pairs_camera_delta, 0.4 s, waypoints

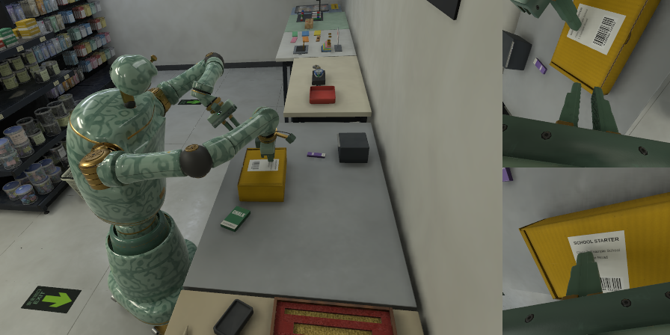R 73 -35 1277, 13 59 80, -9 81 -58, 0. L -48 -138 1331, 66 72 23, -75 60 29, 16. Base. Camera 805, -9 -82 -57

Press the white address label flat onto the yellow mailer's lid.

R: position x=-31 y=-1 z=+2 rotation rx=+0.0 ry=-0.1 rz=+0.0 | L: position x=+0 y=-24 z=+15 rotation rx=-2.0 ry=-4.6 rz=+1.3 | base forward=+0 left=+0 turn_left=+0.0
